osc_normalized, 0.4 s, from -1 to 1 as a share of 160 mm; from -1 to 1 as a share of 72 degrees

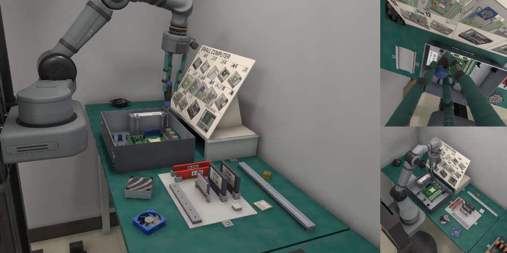R 485 222 209, -8 12 -99, 85 -50 -13, 35. Base. Camera 102 -894 491, 37 86 -35, 93 -37 5

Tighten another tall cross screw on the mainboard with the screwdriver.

[-0.011, -0.011, -0.001, 0.003, 0.002, -0.438, 1.00, 0.000, 0.000, 0.000]
